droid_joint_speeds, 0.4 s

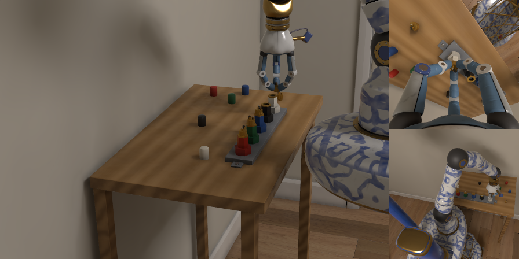R joints 27 24 -13 118 8 38 -151, 370 -250 83, 0 -1 -100, -26 97 -1, 10, tips 0 -13 145, 11 6 145, -11 6 145. Torso joints 511. Base. Camera -12 1306 625, 34 -86 -38, -93 -35 -3

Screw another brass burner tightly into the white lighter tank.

[0.08, -0.01, 0.14, 0.00, -0.07, -0.01, -0.40, 1.00, 0.000, 0.000, 0.000, 0.000, 0.000, 0.000, 0.000, 0.000, 0.000, 0.000, 0.000, 0.000, 0.000]
